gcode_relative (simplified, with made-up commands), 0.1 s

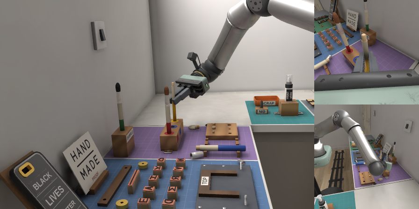R 596 -306 121, 59 71 -37, 77 -63 1, 10. Base. Camera 442 718 374, 20 -95 -25, -98 -19 -7

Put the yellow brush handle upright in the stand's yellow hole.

G91 G1 X0.7 Y0.1 Z-3.0 A-0.1 B0.4 C0.0 S0.3
